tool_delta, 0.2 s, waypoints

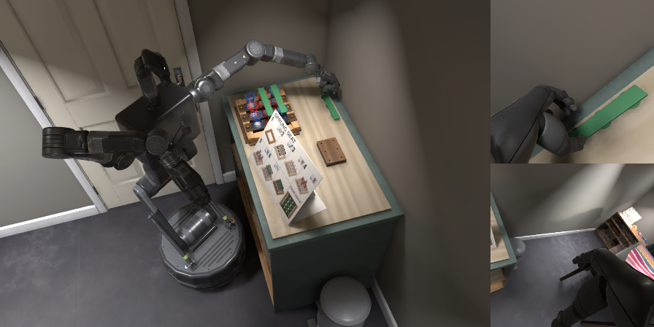R -257 1143 783, 0 100 0, 75 0 -66, 96, tips 15 -12 123, 21 106 124, 4 106 125, -13 107 122, -28 104 102. L 320 1514 1627, 0 100 0, -99 0 -16, 43, tips 15 -18 124, 24 -76 125, 6 -76 125, -10 -40 66, -21 -39 60. Base. Camera 1607, -6 79 61, 100 8 0

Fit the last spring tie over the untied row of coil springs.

R500500500500500500500 L500499519501500491501t500500500i500500500m500500500r500500500l500500500 B500500500
